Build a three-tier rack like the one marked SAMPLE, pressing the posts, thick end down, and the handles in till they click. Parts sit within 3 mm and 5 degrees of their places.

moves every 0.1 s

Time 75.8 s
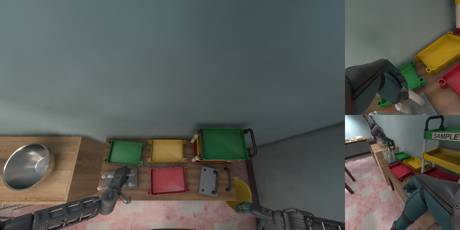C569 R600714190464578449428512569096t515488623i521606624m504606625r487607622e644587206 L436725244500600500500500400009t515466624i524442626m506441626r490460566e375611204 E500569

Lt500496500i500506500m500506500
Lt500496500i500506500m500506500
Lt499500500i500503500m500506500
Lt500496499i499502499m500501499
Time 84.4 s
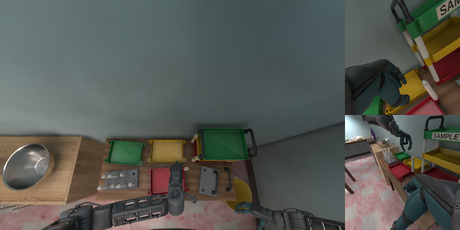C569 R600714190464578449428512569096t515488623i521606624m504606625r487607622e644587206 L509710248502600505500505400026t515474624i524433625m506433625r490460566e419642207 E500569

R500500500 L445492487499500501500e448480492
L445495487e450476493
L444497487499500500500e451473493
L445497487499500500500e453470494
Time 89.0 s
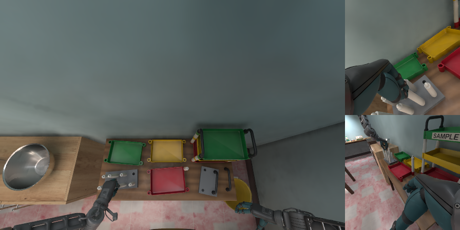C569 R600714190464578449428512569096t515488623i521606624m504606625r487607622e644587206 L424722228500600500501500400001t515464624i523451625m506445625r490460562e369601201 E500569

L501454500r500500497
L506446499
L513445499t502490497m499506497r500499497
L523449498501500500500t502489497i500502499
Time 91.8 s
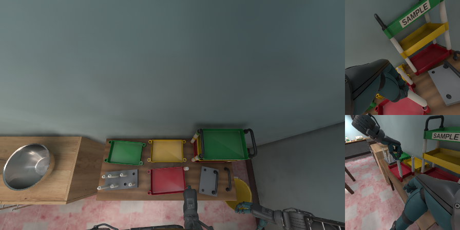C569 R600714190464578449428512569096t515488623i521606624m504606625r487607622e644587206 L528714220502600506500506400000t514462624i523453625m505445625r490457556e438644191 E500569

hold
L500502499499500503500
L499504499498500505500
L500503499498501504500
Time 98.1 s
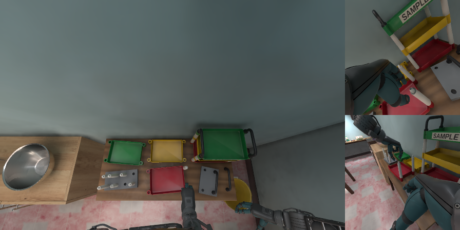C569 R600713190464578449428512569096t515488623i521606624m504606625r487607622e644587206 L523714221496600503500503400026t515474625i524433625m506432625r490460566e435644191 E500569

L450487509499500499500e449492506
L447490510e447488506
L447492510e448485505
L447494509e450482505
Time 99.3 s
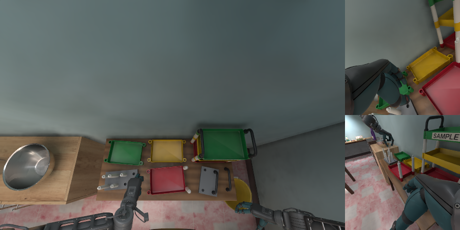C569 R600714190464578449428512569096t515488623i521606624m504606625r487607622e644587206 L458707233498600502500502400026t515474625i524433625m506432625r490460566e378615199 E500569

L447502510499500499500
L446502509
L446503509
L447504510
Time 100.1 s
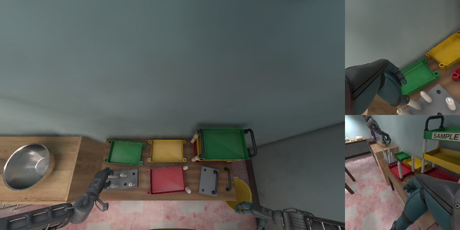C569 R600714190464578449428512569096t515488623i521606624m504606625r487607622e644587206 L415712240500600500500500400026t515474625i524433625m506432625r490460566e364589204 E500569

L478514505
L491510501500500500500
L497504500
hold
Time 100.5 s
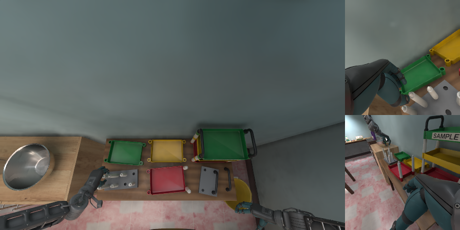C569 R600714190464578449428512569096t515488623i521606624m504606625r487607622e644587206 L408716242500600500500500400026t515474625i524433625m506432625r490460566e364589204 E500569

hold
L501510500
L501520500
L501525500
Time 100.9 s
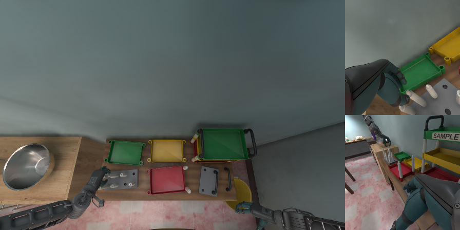C569 R600714190464578449428512569096t515488623i521606624m504606625r487607622e644587206 L409721241500600500500500400026t515474625i524433625m506432625r490460566e365592204 E500569

L500522501e507518502
L499513501
hold
L499500499
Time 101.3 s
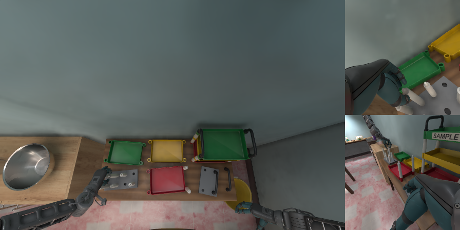C569 R600714190464578449428512569096t515488623i521606624m504606625r487607622e644587206 L409725242500600500500500400026t515474625i524433625m506432625r490460566e367597204 E500569

hold
Lt500494500i500505500m500504500
hold
Lt500494500i500505500m500505500
Lt500494500i500506500m500505500
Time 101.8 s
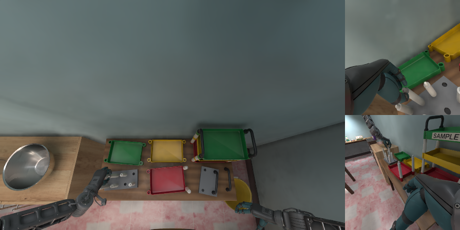C569 R600714190464578449428512569096t515488623i521606624m504606625r487607622e644587206 L409725242500600500500500400016t515469625i524437626m506436625r490460566e367597204 E500569

Lt500495500i500505500m500505500
Lt500494500i500506500m500505500
Lt500494500i500506500m500505500
Lt500494500i500506500m500505500
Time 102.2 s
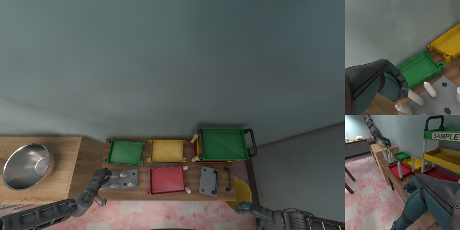C569 R600714190464578449428512569096t515488623i521606624m504606625r487607622e644587206 L409725242500600500500500400005t514463625i524443626m506442625r490460566e367597204 E500569

Lt501500499i500501499m500505500
Lt501494498i499503499m500501499
L500501500t501488496i499505498m500502498r500500499
Lt501484495i498507498m500503498r500500497
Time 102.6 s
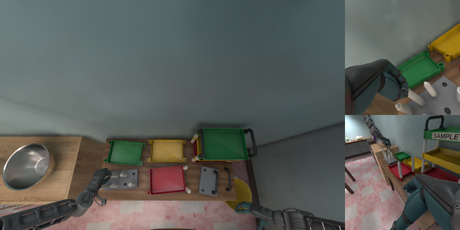C569 R600714190464578449428512569096t515488623i521606624m504606625r487607622e644587206 L409725242500600500500500400002t515461625i524445626m506444625r490460565e367597204 E500569

L500499500m500505497
L500490500t501488496i498507497r500500497
L500478500i498508497r500500497
L501465501
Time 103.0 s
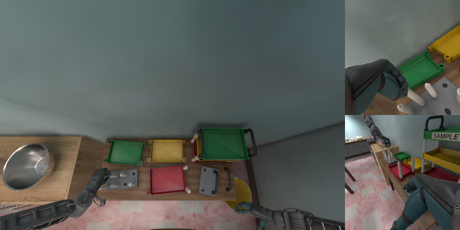C569 R600714190464578449428512569096t515488623i521606624m504606625r487607622e644587206 L409721242500600500500500400001t515460625i524445626m506443625r490460562e366594205 E500569

L504457504r500500497
L512457513
L521463523501500500500r500499497
L532474530
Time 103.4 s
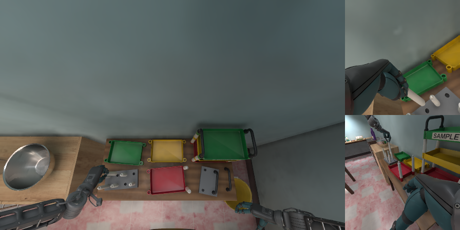C569 R600714190464578449428512569096t515488623i521606624m504606625r487607622e644587206 L413704247500600501500501400001t515460625i524445626m506443625r490459558e362582207 E500569

L538483531501500500500
L545492528501500500500r500499499
L549497522
L552503511501500500500
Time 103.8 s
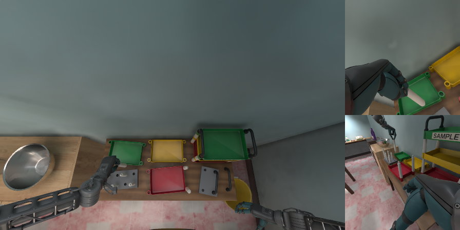C569 R600714190464578449428512569096t515488623i521606624m504606625r487607622e644587206 L430700258499600502500502400001t515460625i524445626m506443625r490458557e365593208 E500569

L552508501502500500500r500499499
L550513489e524544499
L548516481e526541497
L543519477501500500500e527538494
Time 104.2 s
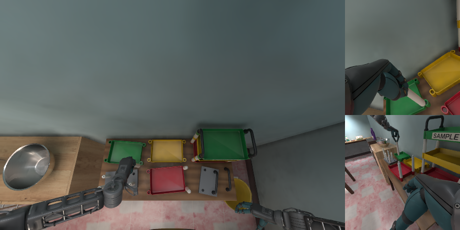C569 R600714190464578449428512569096t515488623i521606624m504606625r487607622e644587206 L451705255499600503500503400001t515460625i524445626m506443625r490457556e375611208 E500569

L538522476
L527523481501500500500
L515520489
L506512495
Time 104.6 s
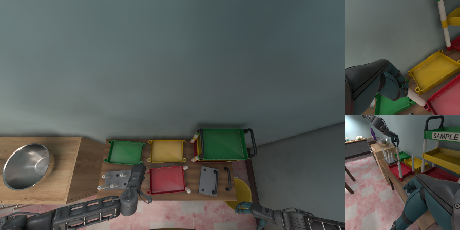C569 R600714190464578449428512569096t515488623i521606624m504606625r487607622e644587206 L463713248499600505500505400001t515460625i524445626m506443625r490457556e384622204 E500569

hold
hold
hold
hold
L497501501499500499500
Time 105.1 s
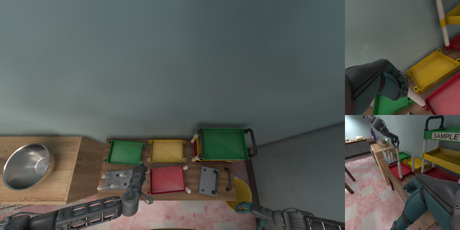C569 R600714190464578449428512569096t515488623i521606624m504606625r487607622e644587206 L463715247499600504500504400001t515460625i524445626m506443625r490457556e385622204 E500569

L495503502
L495503502499500499500
hold
hold
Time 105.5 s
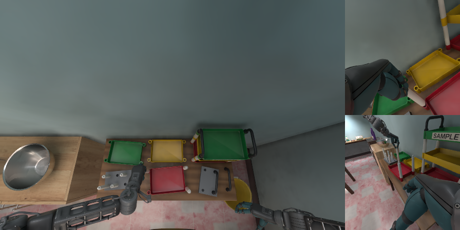C569 R600714190464578449428512569096t515488623i521606624m504606625r487607622e644587206 L462715248501600503500503400001t515460625i524445626m506443625r490457556e384621205 E500569

hold
L500503500499500500500
L500506500
L500509500
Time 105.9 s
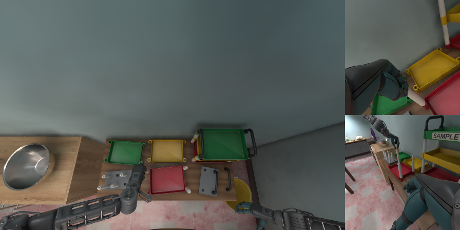C569 R600714190464578449428512569096t515488623i521606624m504606625r487607622e644587206 L462717248501600502500502400001t515460625i524445626m506443625r490457556e384622205 E500569

L500509500
L500506500
hold
hold
hold
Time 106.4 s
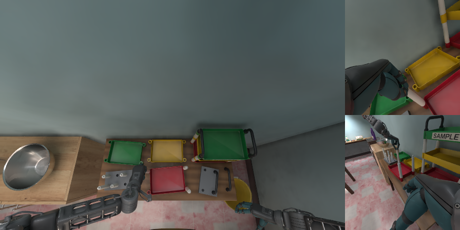C569 R600714190464578449428512569096t515488623i521606624m504606625r487607622e644587206 L462719248501600502500502400001t515460625i524445626m506443625r490457556e385623205 E500569

L500504500
L500508500
L499512499
L497514498
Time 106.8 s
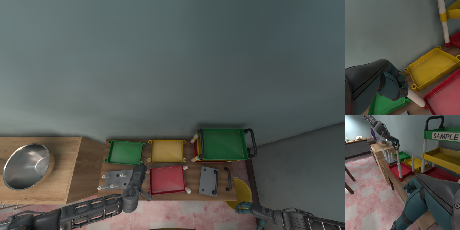C569 R600714190464578449428512569096t515488623i521606624m504606625r487607622e644587206 L462722248501600503500503400000t515460625i524446626m506444624r490457556e387624204 E500569

L495517496
L494520495
L493521494498500502500
L494519493
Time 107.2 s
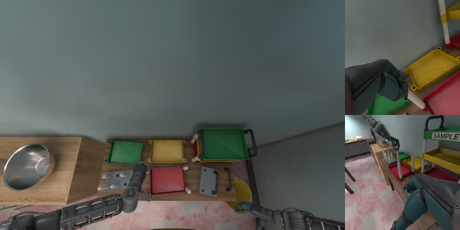C569 R600714190464578449428512569096t515488623i521606624m504606625r487607622e644588206 L462722248502600504500504400001t514462625i524448625m506446624r490457556e387624204 E500569

L495513494
L497505495e500501505
L499499497
L499494499
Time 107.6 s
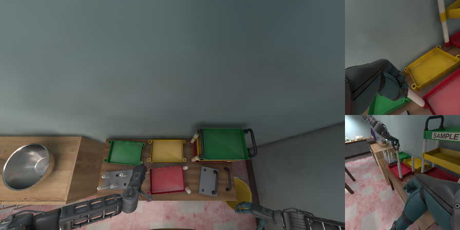C569 R600714190464578449428512569096t515488623i521606624m504606625r487607622e644587206 L462721247501600502500502400001t514461625i524446626m506444624r490457556e386624205 E500569

L499493500
L500495501
hold
hold
hold
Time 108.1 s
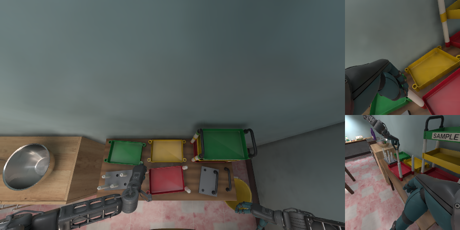C569 R600714190464578449428512569096t515488623i521606624m504606625r487607622e644587206 L462720248500600502500502400001t514461625i524446626m506444624r490457556e386623205 E500569

hold
L500504500
L500507500
hold
hold
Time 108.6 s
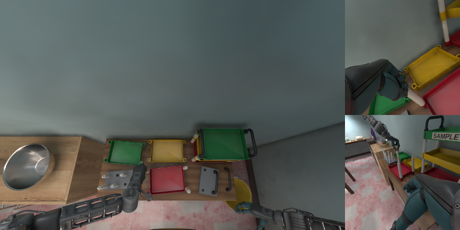C569 R600714190464578449428512569096t515488623i521606624m504606625r487607622e644587206 L462721248500600502500502400001t514461625i524446626m506444625r490457556e387624205 E500569

hold
Lt501490497i499505498m500504498
Lt500497499i500502499m500501499
Lt500501500i500499500m500499500
Lt500503500i500497500m500497500
Lt500505500i500495500m500495500
Lt500513499i499486499m500486500r500502504
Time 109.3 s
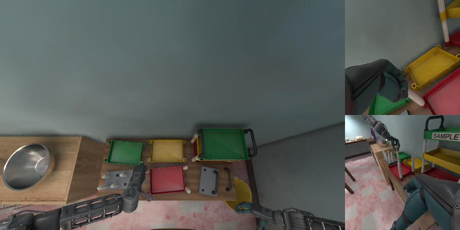C569 R600714190464578449428512569096t515488623i521606624m504606625r487607622e644587206 L462721248500600502500502400009t514465625i524442625m506440624r490457556e387624205 E500569

Lt501511499i499485499m500485500r500501505
Lt501507500i499492500m500494501r500501505
Li500499500m500502500r500501506
Lm500504500r500501505
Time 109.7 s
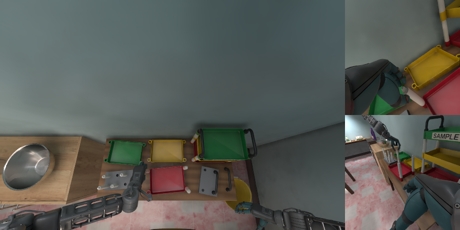C569 R600714190464578449428512569096t515488623i521606624m504606625r487607622e644587206 L462721248500600502500502400028t515474625i524431625m506431625r490459563e386624205 E500569

L500499500i500502500m500502500r500501504
L499490500
L496481499
L483475494
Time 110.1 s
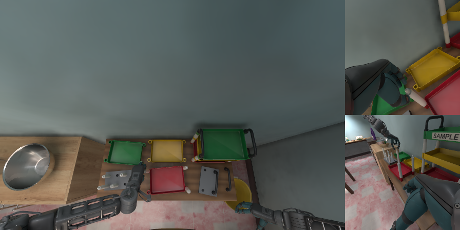C569 R600714190464578449428512569096t515488623i521606624m504606625r487607622e644587206 L461716247500600502500502400027t515474625i524433625m506432625r490460566e385622205 E500569

L469476489
L456480485
L450485484499500500500
L447490483
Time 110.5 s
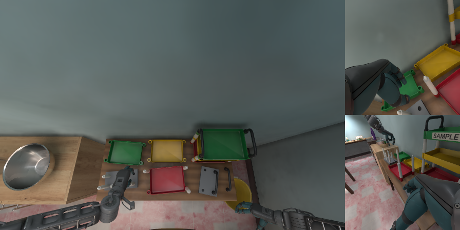C569 R600714190464578449428512569096t515488623i521606624m504606625r487607622e644587206 L443709241500600501500501400027t515474625i523433625m506432625r490460566e373607203 E500569

L446493482
L446497481
L446499482
L446502482499500500500
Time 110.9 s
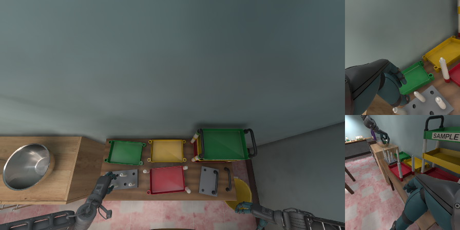C569 R600714190464578449428512569096t515488623i521606624m504606625r487607622e644587206 L421707234500600501500501400027t515474625i523433625m506432625r490460566e365590203 E500569

L446504482
L447509482
L451514483
L464517487499500500500
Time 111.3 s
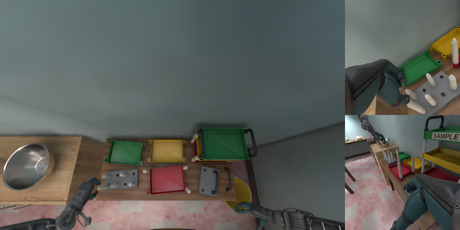C569 R600714190464578449428512569096t515488623i521606624m504606625r487607622e644587206 L400711227500600500500500400027t515474625i523433625m506432625r490460566e362581203 E500569

L478518492
L491512498
hold
hold
hold
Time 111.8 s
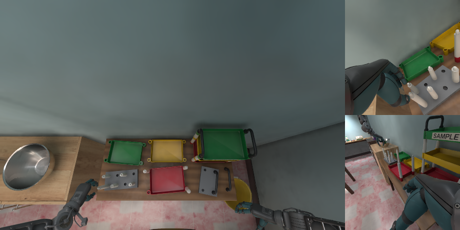C569 R600714190464578449428512569096t515488623i521606624m504606625r487607622e644587206 L396715225501600500500500400027t515474625i523433625m506432625r490460566e363583203 E500569

L500510500500500501500
L500520500e505519499
L501525500
L500522501
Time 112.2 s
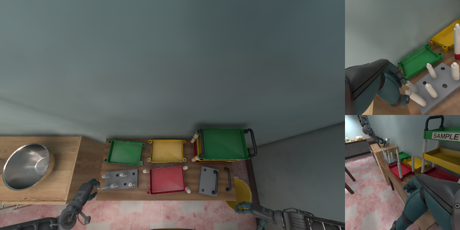C569 R600713190464578449428512569096t515488623i521606624m504606625r487607622e644587206 L396721226500600500500500400027t515474625i523433625m506432625r490460566e364589202 E500569

L500514500
hold
hold
hold
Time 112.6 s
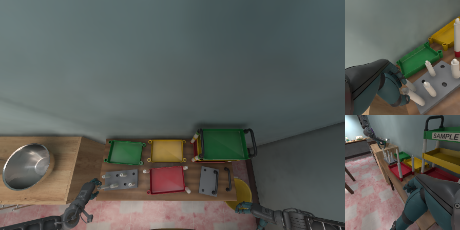C569 R600713190464578449428512569096t515488623i521606624m504606625r487607622e644587206 L396725226500600500500500400027t515474625i523433625m506432625r490460566e365592202 E500569

Lt500494499i500504500m500505500
hold
Lt500495500i500504500m500505500
Lt500497500i500504500m500505500
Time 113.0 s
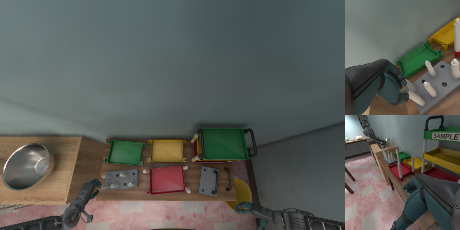C569 R600713190464578449428512569096t515488623i521606624m504606625r487607622e644587206 L396725226500600500500500400016t515469624i523437625m506438625r490460566e365592202 E500569

Lt500497500i500504500m500505500
Lt500496500i500504500m500505500
Lt500496500i500504500m500505500
Lt500496500i500504500m500505500
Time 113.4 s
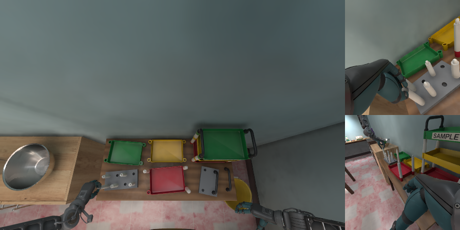C569 R600713190464578449428512569096t515488623i521606624m504606625r487607622e644587206 L396725226500600500500500400007t515465624i524442625m506444625r490460566e365592202 E500569

Lt500496500i500505500m500505500
Lt500501500i500505500m500501500
hold
Lt500494498i500501499m500503498
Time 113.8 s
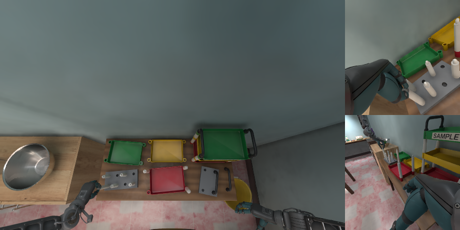C569 R600713190464578449428512569096t515488623i521606624m504606625r487607622e644587206 L396725226500600500500500400005t515466625i524446626m506446626r490460566e365592202 E500569

Lt501488497i499502499m500505498r500500498
Li499501499r500500497
L500498500t500491498i499503499
L500490500t500493498i499504498r500500497
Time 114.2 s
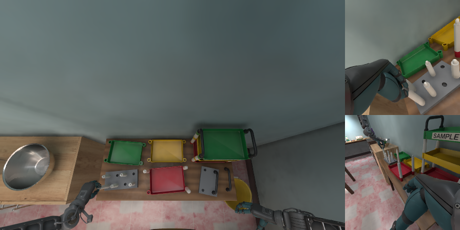C569 R600713190464578449428512569096t515488623i521606624m504606625r487607622e644587206 L396724226500600500500500400002t516463624i524444626m507446626r490460563e365592202 E500569

L500479499r500500497
L501465498
L504456496501500500500r500500497
L513458487
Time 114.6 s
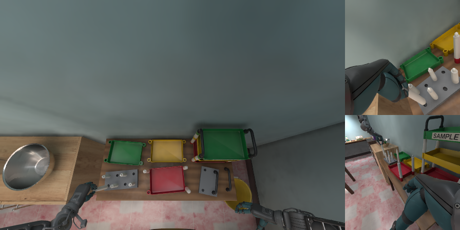C569 R600713190464578449428512569096t515488623i521606624m504606625r487607622e644587206 L397710225499600501500501400002t516463625i524445625m507446626r490460559e362581204 E500569

L524465478t500491497r500499497
L535475470t500490496i499505498m499505497
L541483469501500500500t500489496m499506497
L545491470r500499499
